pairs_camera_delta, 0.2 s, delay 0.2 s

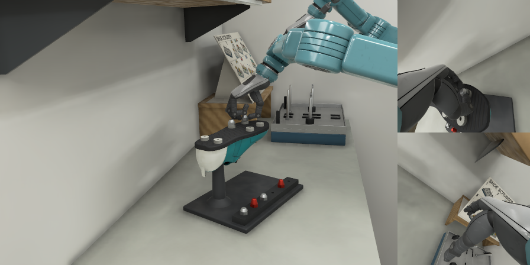R 340 -273 1297, 5 96 28, -88 -9 47, 96, tips 15 -12 123, 21 106 124, 4 106 125. L 132 -31 1067, 5 96 27, 100 -6 4, 8, tips 18 -30 106, 18 -61 107, 6 -44 73. Base. Camera 470, -5 -96 -28

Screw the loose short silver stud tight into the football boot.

R: position x=+0 y=+0 z=+0 | L: position x=-1 y=+0 z=+1 rotation rx=+2.8 ry=+48.8 rz=+14.1 grip=-8 thumb thumb_x=+0 thumb_y=-6 thumb_z=-2 index index_x=+1 index_y=+5 index_z=-2 middle middle_x=+0 middle_y=+0 middle_z=-2 | base forward=+0 left=+0 turn_left=+0.0
